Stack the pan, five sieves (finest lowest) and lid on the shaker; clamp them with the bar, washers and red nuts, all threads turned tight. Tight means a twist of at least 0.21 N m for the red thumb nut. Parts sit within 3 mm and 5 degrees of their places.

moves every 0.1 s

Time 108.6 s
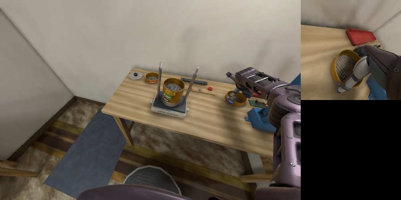C550 R633615352497600499597504524080t513481599i518600598m504596602r490594600l476592583e594554282 E511550

Rt500502500i500495502m500499500r500496502l500497502
Rt500507502i500492503m500498499
Rt499513505i500490504m500498500
Ri500493503m500496501r500497501
Rt499513504i500493503m500494501l500499501
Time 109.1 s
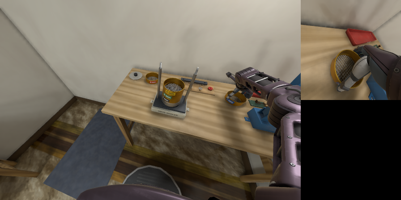C550 R632615352496600499597504524080t513482600i518595600m504596602r490593601l476589585e594554282 E511550

Rm500494501
R499499499i500492503r500496501
R498493500t498512503l500499501
R495486501500499499500
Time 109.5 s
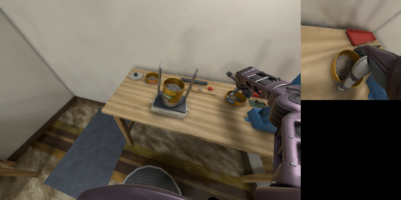C550 R632614352496600499597504524080t513484600i518596600m503596602r489593601l476588586e594554282 E511550

R484480505500496499500
R472477509500492500500e500481500
R460475514500488500500t497510503r501495501
R452475516500485500500
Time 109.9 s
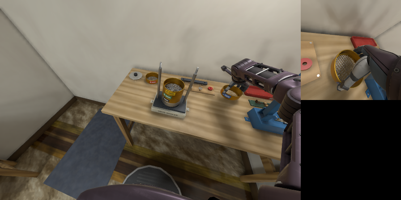C550 R620605357497600499593503536080t513483600i518596600m503596602r489593601l476588586e594547282 E511550

R448475515500484500500
R447474514500483500500i499492503m501494502r501497501
R447474511500482500500e494482502
R446473509500480501500e493481503
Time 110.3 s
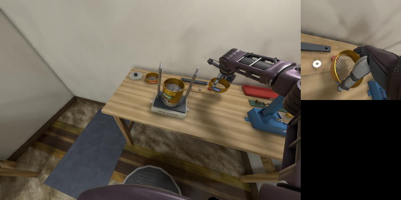C550 R599595362498600498582503558080t512483600i518595600m504596602r490593600l476588586e592540283 E511550

R447472505500480501500
R448471503500480500500
R448471503500481500500
R447472504500481501500t499510503m500494501r501495502
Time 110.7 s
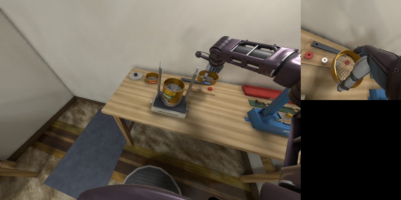C550 R578584364498600497563503578080t512483600i518595600m504596602r490593601l476588586e589533283 E511550

R446473505500482501500e485486507
R446473505500482500500e482484507
R445475501500482500500e482485507
R445476497500481500500r501494502e484488506
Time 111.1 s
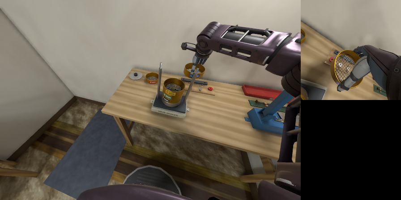C550 R556574366499600497540503592080t512483600i518595600m504595602r490593601l476588586e583527286 E511550

R448479488500480500500e490489502
R451482480500480500500e496488497
R455487468500480501500e504489492
R462492459500481501500e510491489
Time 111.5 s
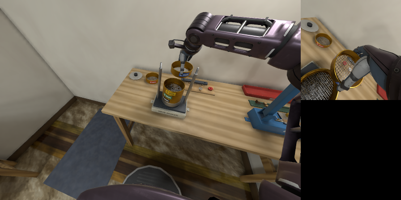C550 R537567356500600497513503599080t513483600i518595600m504595602r490592601l476588586e581522285 E511550

R470498455500483500500e514494487
R478502458500486500500e514496488
R485508469499490500500
R492509481499495501500
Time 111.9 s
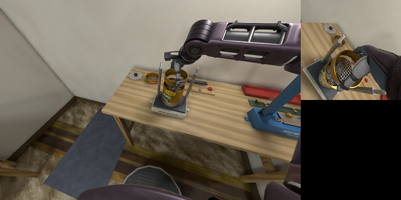C550 R529569342501600497495503600080t513483600i518595600m504595602r490592601l476588586e585521281 E511550

R496507491499498501500i498493503r501493502
hold
hold
hold
R499500499
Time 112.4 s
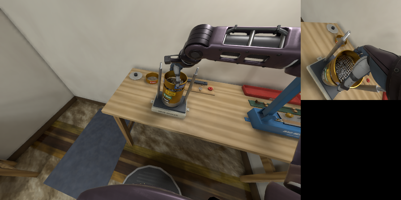C550 R528570341500600496494504600080t513483600i517596601m503595602r489592601l476588586e586522281 E511550

R500501499t497509502i499492503
R500503499
R499504499
R499505499
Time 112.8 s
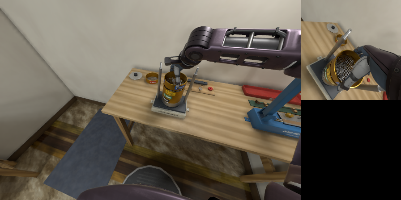C550 R528572340500600496494504600080t513483600i517596600m503595602r489592601l476588586e587522281 E511550

R499506500
R499507500
R499506500
R499503499
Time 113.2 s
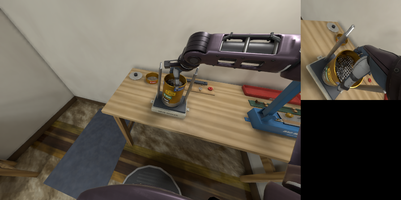C550 R529575341500600496494504600080t513483600i517596600m503595602r489592601l476588586e587524281 E511550

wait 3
Rt498504501i500496502m500497501r501496501
R499499500t500501500i500500501m500500501r500500501
Rt500498499i500502499m500502499r500502499l500502498
R499497499t500496498i500503498m500504497r500504497l500503497
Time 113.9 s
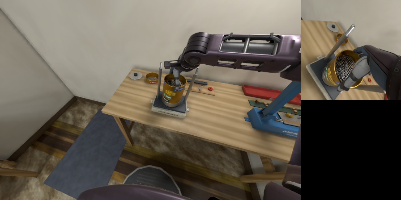C550 R529574341500600496494504600080t513482599i518600599m503597602r489594601l476588586e587524281 E511550

R499492499t502492495i500507493m500510492r500517488l499513489
R500486500t502488489i500512489m500511491r500513491l499511491
R502485507t499492492l499510491
R506487515t498497496i500503496r500503497l499506494
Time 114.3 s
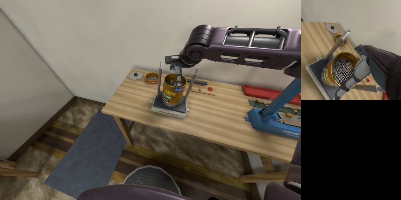C550 R529570342500600496494504600080t514470590i518609591m503608593r489607592l475600575e587522281 E511550

R514493527i500499500e495501504
R522497537i500498502
R530502539500501500500t500500501
R538506536i500500501
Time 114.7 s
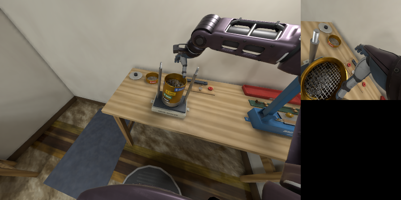C550 R538568355500600496494504600080t513470590i518608591m503609592r489609590l474604571e585524283 E511550

R545508529
R549509521
R547508514
R542507509e510509496
